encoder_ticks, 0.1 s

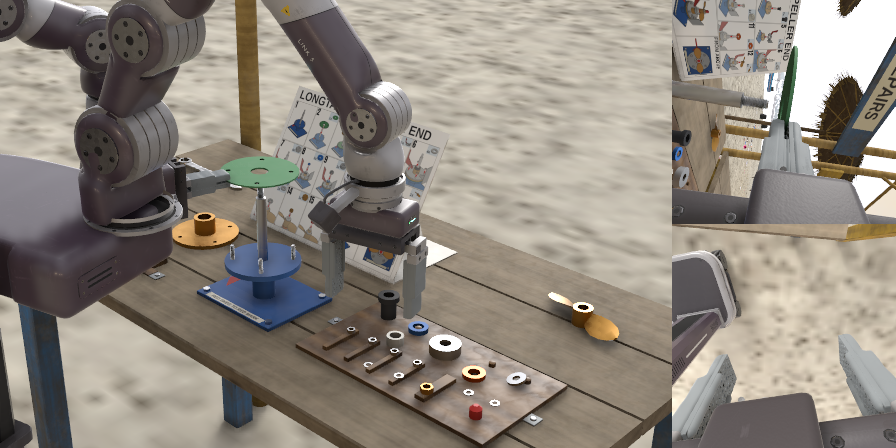R joints 89 22 3 116 0 39 -89, 68 -547 338, 0 0 -100, 0 -100 0, 94. L joints -32 43 60 89 2 -102 90, 453 -44 244, 87 -49 -1, 0 -1 100, 2. Torso joints 858. Base. Camera -916 -1068 945, 78 46 -42, 50 -87 0
3058,2301,2079,3365,2048,2496,1038,94,1688,2540,2731,3058,2076,890,3071,2,858,0,0,2048

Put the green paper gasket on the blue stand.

3058,2301,2079,3364,2048,2496,1038,94,1687,2551,2732,3048,2077,883,3073,0,857,0,0,2048
